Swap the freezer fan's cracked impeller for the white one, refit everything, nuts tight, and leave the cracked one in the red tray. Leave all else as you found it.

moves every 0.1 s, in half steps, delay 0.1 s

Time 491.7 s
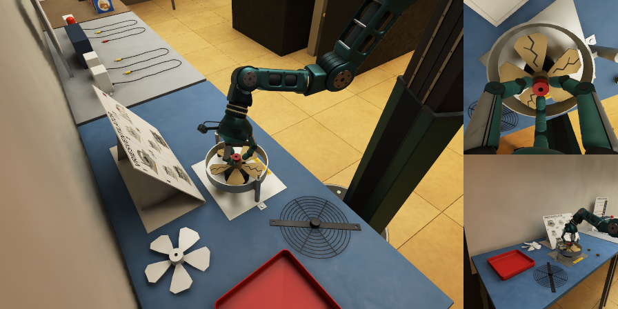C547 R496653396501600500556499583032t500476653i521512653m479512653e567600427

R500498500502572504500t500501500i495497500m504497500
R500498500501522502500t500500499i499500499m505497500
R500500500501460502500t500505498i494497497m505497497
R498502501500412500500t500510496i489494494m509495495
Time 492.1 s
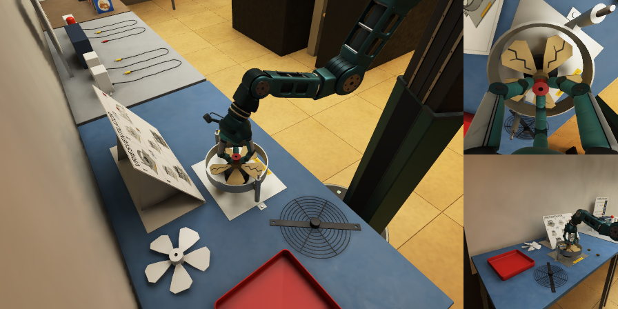C547 R496652396500600500583500556026t500478653i519511653m483510653e573603426

R498500501500388500500t500514494i484491492m512493492
R498500501500382500500t500513495
R498500501500382500500t500512495i486491493
R500498500499382498500m512493494
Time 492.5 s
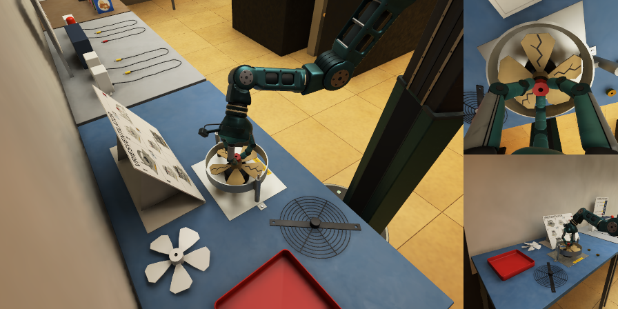C547 R496653396499600501520499598023t500480652i518510652m484509652e566600427

R499498498499382498500
R499498498499390498500t500509497i490494495m509495496
R499498498499426498500t500503499i496498499m503498499
R499498498501476497500t500499500i501500500m499500500
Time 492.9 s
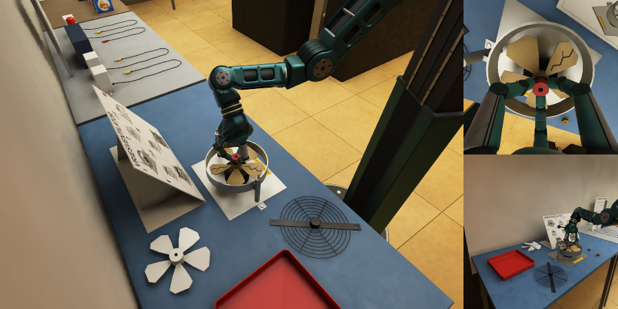C547 R496652396500600500445500583024t500480653i518510652m483510652e552590425

R499500498502540499500t500499500i501501500
R502500499501588502500t500498499i502501499m499501499
R503500501500612500500t500498500i502501500m499500499
R502500499500618500500t500495500i504502500m497502499
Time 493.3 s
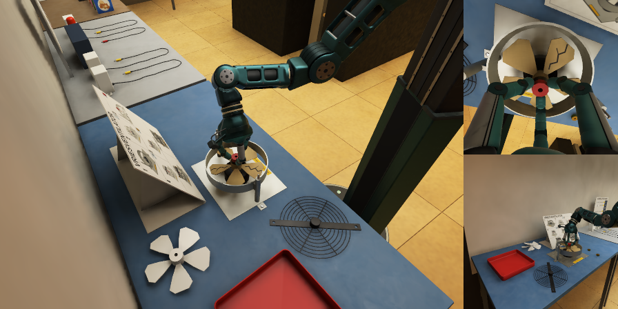C547 R496652396500600500476500597028t500477652i519511652m481511652e554592426

R500500500500618500500m496502500
R502502499501616502500t500503500i498499500m501499501
R502500499501616502500i496498500
R502500499501610502500t500506500
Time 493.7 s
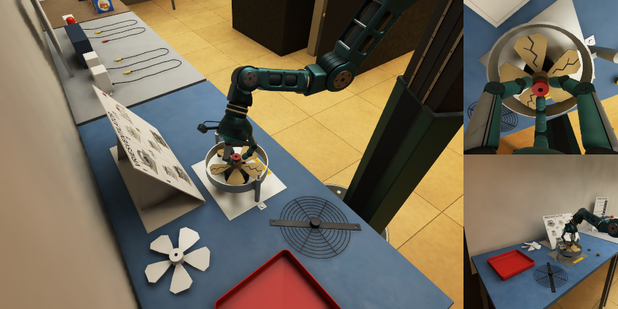C547 R496652396501600500556499583032t500476653i521512652m479512652e567601427

R500500500499572503500t500501500i496498500m504497500
R500500500501530502500i500500499m505497500
Rt500502499i498499499m501499499
Rt500506498i493496497m506497497
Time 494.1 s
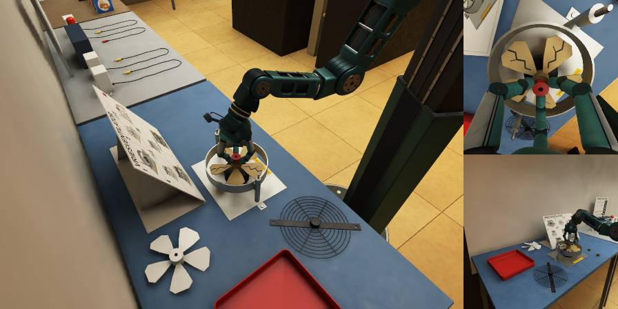C547 R496652396500600500586500552027t500478653i519511653m482510653e573603426

R500502500500500500500t500510496i489494495m510494494
hold
R500500500500492500500t500508497
R500500500500454500500m509495496
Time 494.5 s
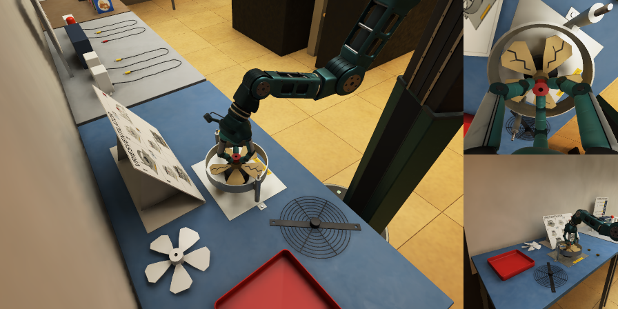C547 R496652396500600500585500552024t500480652i518510652m483510652e573603426

R500500500499412498500
R500500500499388498500
R500500500500384500500t500509496i489494495m510494495
R500500500500382500500t500510496i488493495m511493495
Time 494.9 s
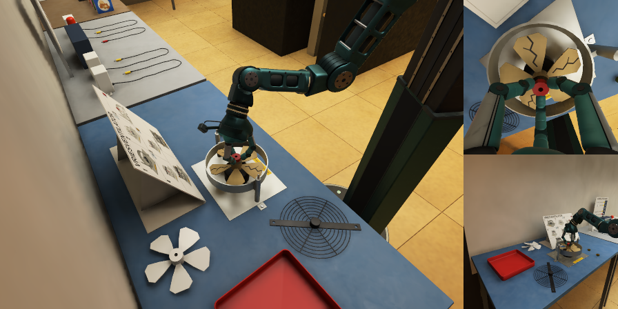C547 R496652396500600500540500592024t500480652i518510652m483510652e568601427

R500500500500382500500t500511495i486493493m513493493
R500500500499382498500
R499500498499390498500t500508496i490495495m510495495
R499500498499428498500t500503499i497498499m503498499
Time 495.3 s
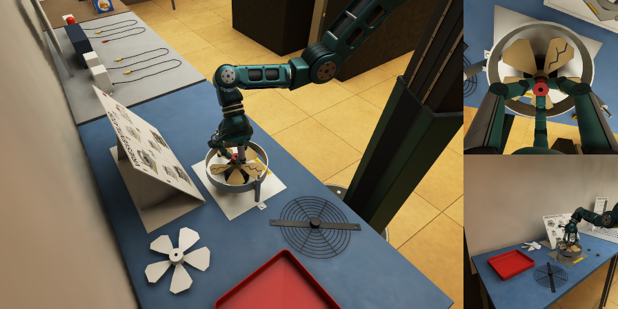C547 R496652396500600500459500591023t500480652i518510652m483510652e555593426

R501500497500478500500t500499500i501500500m499500500
R500500500500540500500t500498500i501501500m499501500
R500500500500588500500t500498500i502501500m499501500
R502500499500614500500t500498500i502501500m499501500
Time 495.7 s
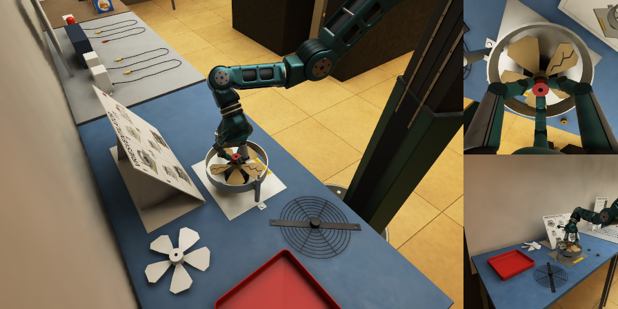C547 R496652396500600500457500590027t500478652i519511652m481511652e551590425

R502500499501618502500t500496500i504502500m496502500
R500500500500616500500t500496500
R500500500500616500500t500503500i498499500m503498500
R500500500501618502500m504498500
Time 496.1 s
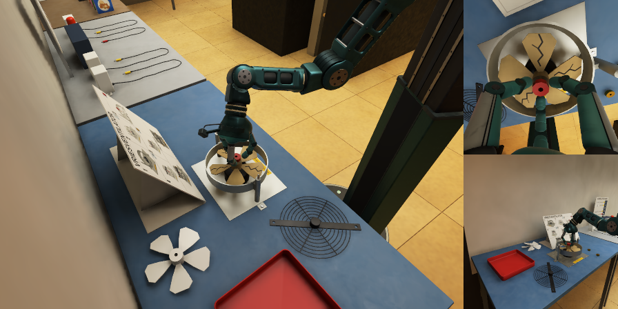C547 R496652396501600500538499593035t500474652i522513652m478513652e565599427

R502500499501610502500
R499500498499572503500t500499500i497498500m504497500
R500500500499522503500t500499500i496498500m504497500
R500500500500460500500t500501500i499500500m502499500
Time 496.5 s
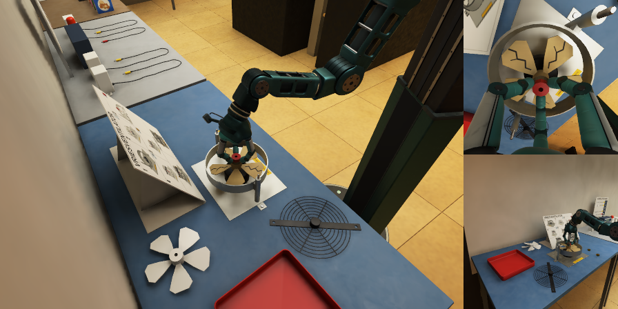C547 R496652396500600500585500553027t500477653i519511652m482511653e573603426

R501500502502412499500t500507498i494497497m506496496
R497500499500388500500t500511496i490494495m510494494
R497500499500382500500t500512495i486492493m513493493
R497500499500382500500
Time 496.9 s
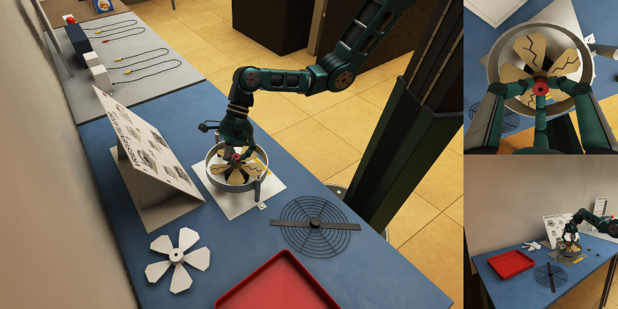C547 R496652396500600501540499592024t500479652i518511652m484509652e568601427

R497500499500382500500
R499498498499382498500
R499498498499390498500t500508497i491495496m509495496
R499498498499426498500t500503499i497498499m503498499
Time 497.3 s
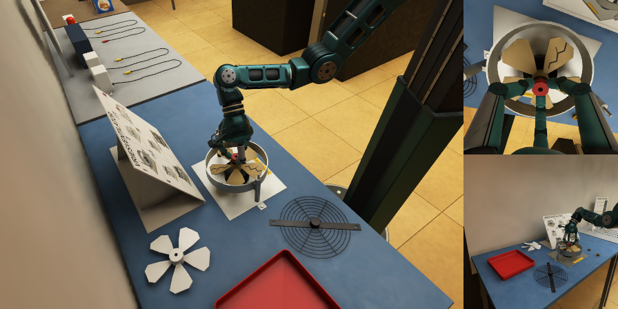C547 R496652397499600500459499591023t500479652i518510652m484509652e555593426

R501498497499476498500t500499500i501500500m499500500
R501500497502540499500t500499500i501501500
R502500499502588499500t500498500i502501500m499501500
R502500499502612499500t500497500i502501500m499501499
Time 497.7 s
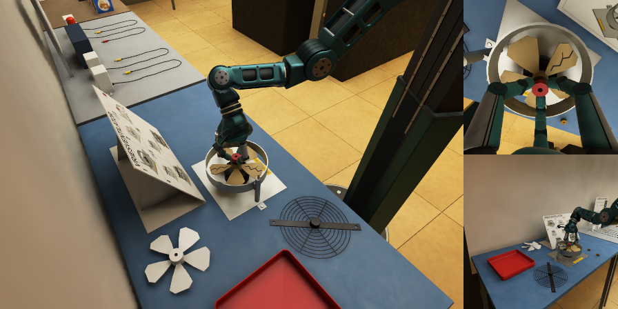C547 R496652396500600500457500590027t500478652i519511652m481511653e551590425

R502500499500618500500t500496500i503502500m498501499
R502502499498618501500
R502502499499618503500t500503500i498499500m502499500
R500500500501616502500t500505500i496498501
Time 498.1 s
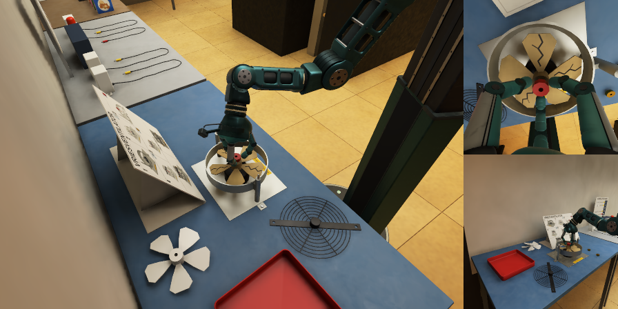C547 R496652396501600500538500592033t500474653i522513652m480512652e565599427

R500500500501608502500t500505500i496498500
R500500500501572502500t500505500i496498500m504498500
R502500499500532500500t500501500i498499499m501499500
Rt500505498i493496497m506497498
